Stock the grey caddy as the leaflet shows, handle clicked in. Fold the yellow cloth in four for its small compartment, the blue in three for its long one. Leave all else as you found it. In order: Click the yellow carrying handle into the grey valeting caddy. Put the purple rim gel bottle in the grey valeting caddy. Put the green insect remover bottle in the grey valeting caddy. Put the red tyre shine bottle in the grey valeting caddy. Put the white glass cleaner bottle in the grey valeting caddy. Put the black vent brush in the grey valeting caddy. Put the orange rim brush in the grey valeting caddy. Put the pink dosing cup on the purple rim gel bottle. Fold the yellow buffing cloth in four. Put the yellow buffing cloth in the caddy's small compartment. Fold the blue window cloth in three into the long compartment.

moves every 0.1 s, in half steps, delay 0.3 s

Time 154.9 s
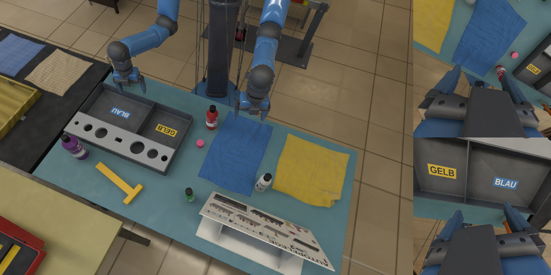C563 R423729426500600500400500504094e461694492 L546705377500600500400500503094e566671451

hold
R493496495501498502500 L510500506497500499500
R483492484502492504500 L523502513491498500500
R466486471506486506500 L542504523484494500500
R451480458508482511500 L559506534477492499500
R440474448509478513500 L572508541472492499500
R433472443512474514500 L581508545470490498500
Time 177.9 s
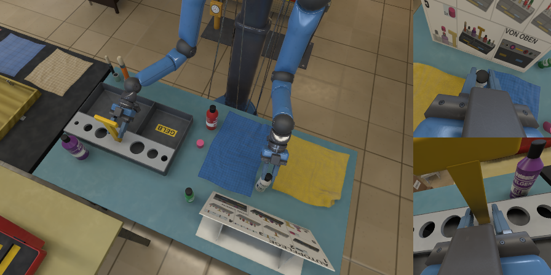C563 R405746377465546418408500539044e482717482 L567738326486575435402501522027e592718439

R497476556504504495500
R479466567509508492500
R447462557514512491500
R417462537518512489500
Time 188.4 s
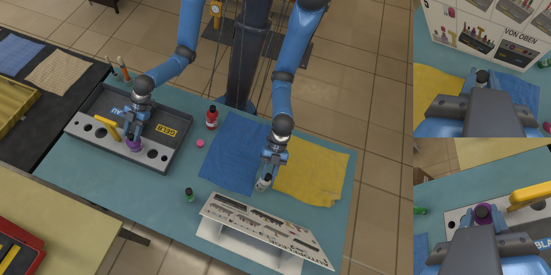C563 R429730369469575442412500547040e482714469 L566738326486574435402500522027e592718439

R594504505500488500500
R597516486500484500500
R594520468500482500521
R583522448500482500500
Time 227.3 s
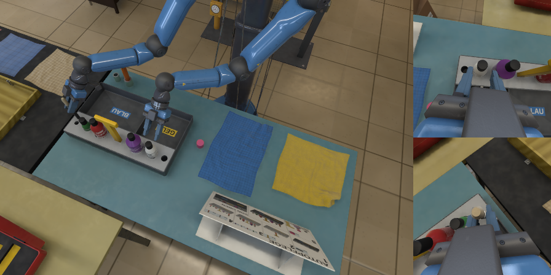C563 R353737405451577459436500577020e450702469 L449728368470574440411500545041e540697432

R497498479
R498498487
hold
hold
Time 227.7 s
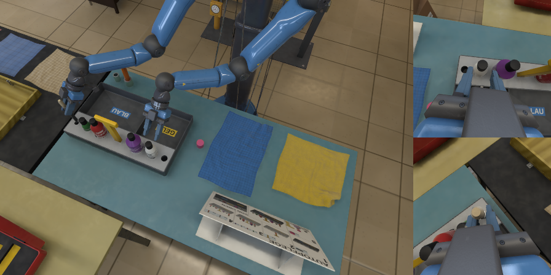C563 R352735400451577459436500577020e448700466 L449728367470574440411500545041e540697432

hold
hold
R500510500
R500518500
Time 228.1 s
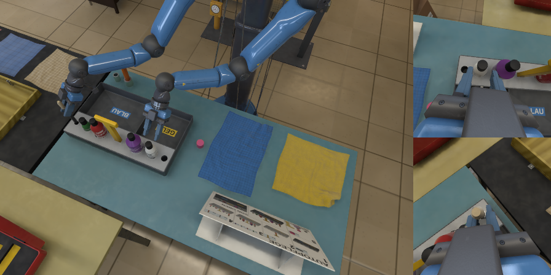C563 R352734399451577459436500577020e448699465 L449728368470574440411500545041e540697432

R502522501
R502524501
R502530501
R500536500
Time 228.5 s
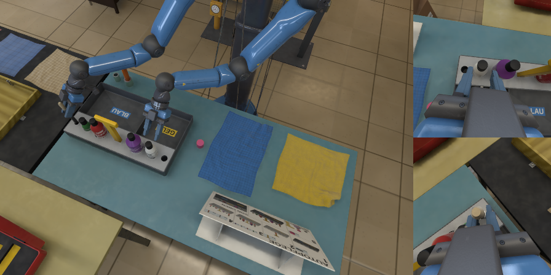C563 R352737399451577459436500577020e448700465 L449728367470574440411500545041e540697432

R500540500
R500542500
R502538501
R502532501
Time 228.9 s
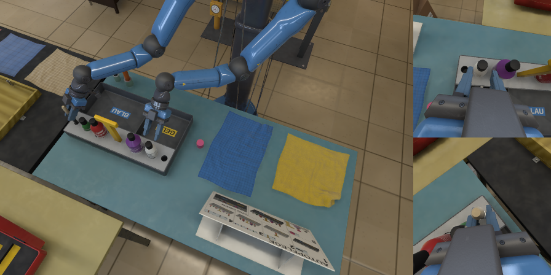C563 R352746399451577459436500577020e448700465 L449728368470574440411500545041e540697432

R502518501
R500504500
hold
hold
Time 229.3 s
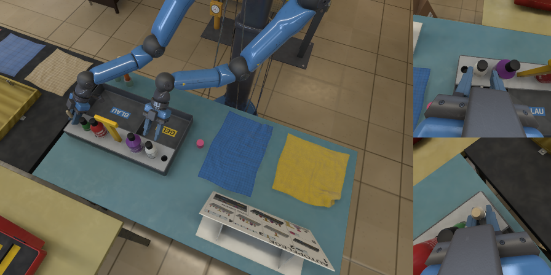C563 R352753399451577459436500577020e448700465 L449728367470574440411500545041e540697432

R502502501500500500510
hold
hold
hold
hold
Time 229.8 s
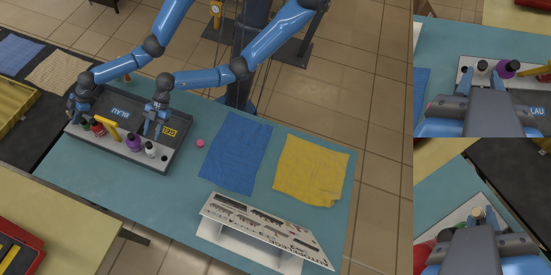C563 R352753399450577459436500577020e448700465 L449728367470574440411500545041e540697432

hold
hold
hold
hold
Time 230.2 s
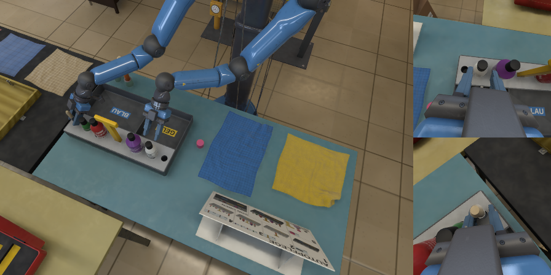C563 R352753399451577459436500577030e448700465 L449728367470574440411500545041e540697432

hold
R502498501
R512494511
R524490524
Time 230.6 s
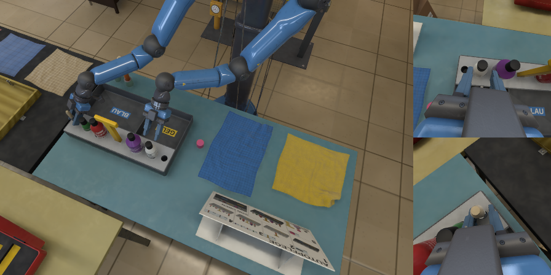C563 R352753399451577459436500577030e448700465 L449728367470574440411500545041e540697432

R531478543501500498500
R534466561501502498500
R528458575501502498500
R518454582
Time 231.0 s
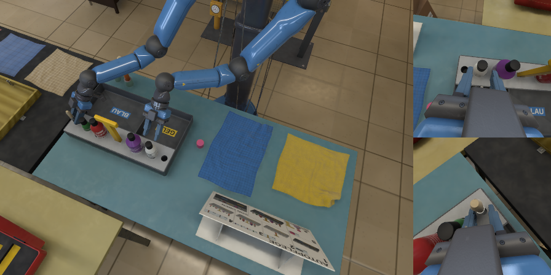C563 R355752401451577459436500577030e452703468 L449729367470575440411500545041e540697432

R513450586501500498500
R513450586503502497500
R513452583503502497500
R513452583503502497500
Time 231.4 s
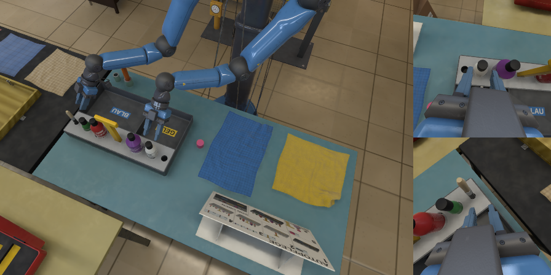C563 R361742420451578460437500578030e461710479 L449728368470574440411500545041e540697432

R511452581
R509456574501502498500
R508468558
R506478539501500498500
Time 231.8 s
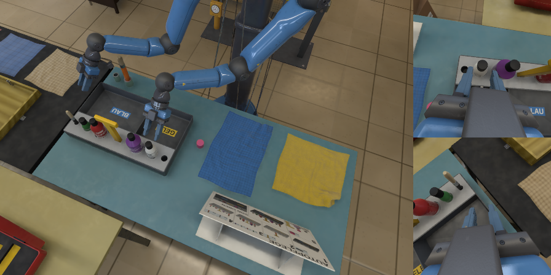C563 R364731438452579462438500579030e463712485 L449728367470574440411500545041e540697432

R503488518
hold
hold
hold
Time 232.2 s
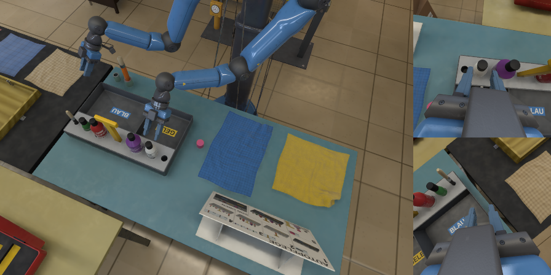C563 R366725449452580463439500579030e463713487 L449728368470574440411500545041e540697432

B500501501
B499507507
B497517518
B495530531
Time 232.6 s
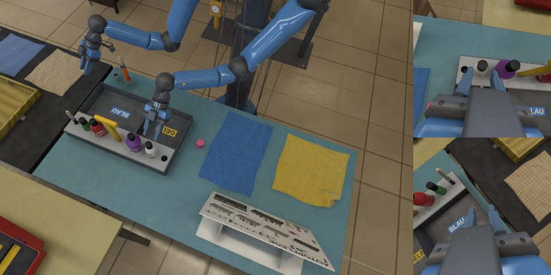C563 R366724449453580463439500579030e463713487 L449728367470574440411500545041e540697432

R511490497501500501500 B494541542
B492549550
B490554556
B490556559
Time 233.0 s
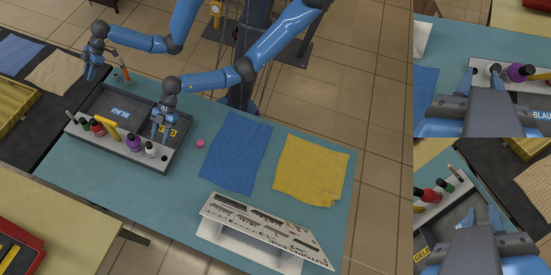C563 R377725435456580460433500574030e476713477 L466729359475575438408501538041e557697428

B490554558
B490550553
B491544547
B494535538
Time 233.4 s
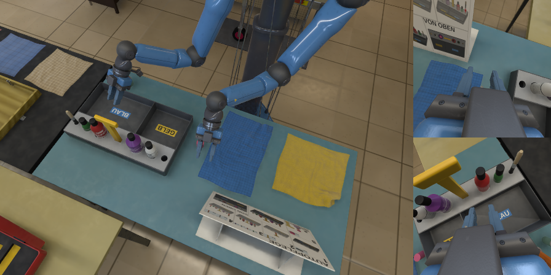C563 R411724403462580454423499563030e497713462 L510729342484575435403500524041e584697425

B496525527
B499513515
hold
hold
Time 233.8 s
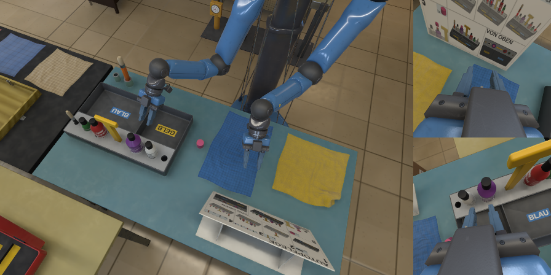C563 R448723379469580449414499550030e525713450 L556728334494574433400500509041e618697427

R491506500
hold
hold
hold
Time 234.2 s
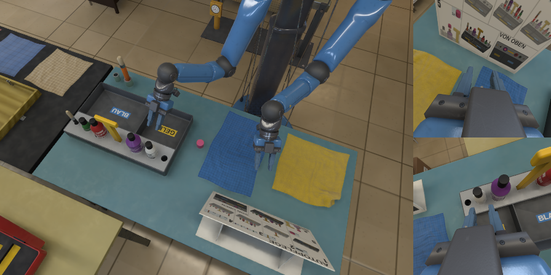C563 R450724376470580448413499549030e526713449 L559729333496575433400500507041e618697427

hold
hold
hold
hold
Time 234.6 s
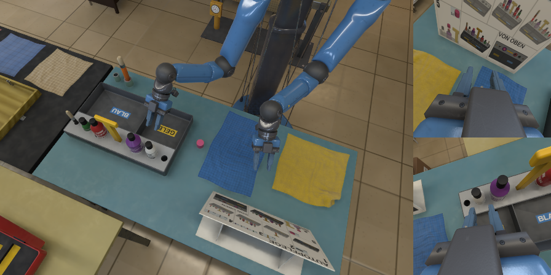C563 R451724376470580448413499549030e526713449 L560728333495574433400500507041e619697427

R495502516500506500500
R489502537500512500500
R481506561498518501500
R472510579499526503530
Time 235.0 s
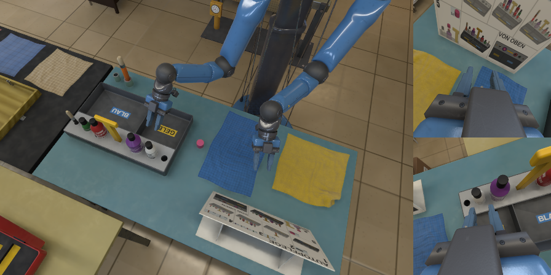C563 R450724377470580448413500550030e526713450 L559729333496574433400500507041e619697427

R466514590499530503500
R466514595498530501500
R466514595500532500500
R465514597501532502500
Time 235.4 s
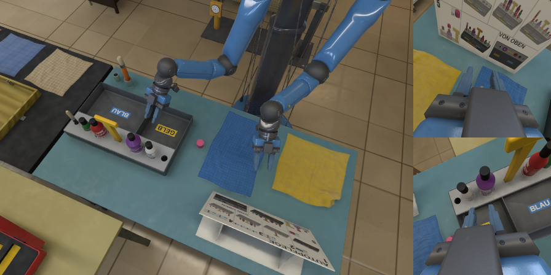C563 R446726391461580453422499563030e531715456 L560728333496574433400500507041e619697427

R465514597499532503500
R467514596499532503500
R467514596501532502500
R465514597501532502500
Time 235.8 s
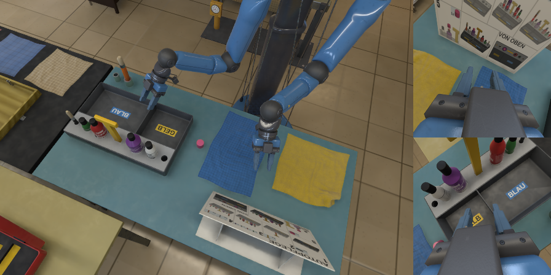C563 R438730413451579463440499580060e535717462 L560728333496574433400500507041e619697427

R467516596498532501500
R469514596498532501500
R470512597501532502500
R469512596501530502500
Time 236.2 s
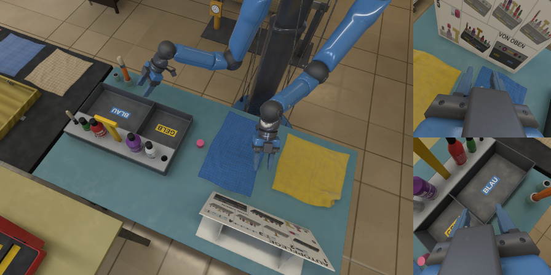C563 R430733434442578476461499592060e536717465 L560728333496574433400500507041e619697427

R471514590501528502500
R473512580499526503500
R479508566499522503500
R485506552500518500500
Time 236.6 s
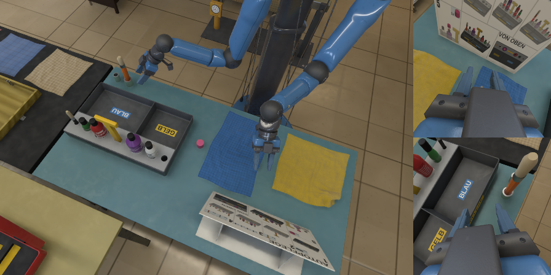C563 R423736456437577490484500599060e535717468 L560728333496574433400500507041e619697427

R489504537500512500500
R493502521500508500500
R498500510
hold
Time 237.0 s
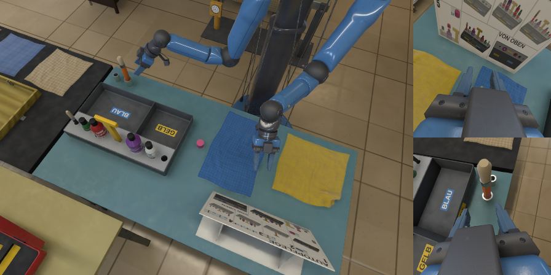C563 R419738469436577499499501600060e533717469 L560728333496574433400500507041e619697427

hold
R500500500
hold
hold
R488502499
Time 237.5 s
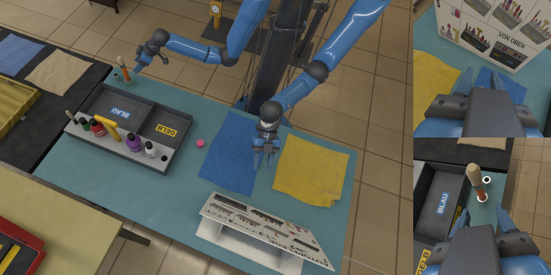C563 R418738471436577501501500600060e532717469 L560728333496574433400500507041e619697427

R475508499
R457514499
R446516500
R445514501
R451510500
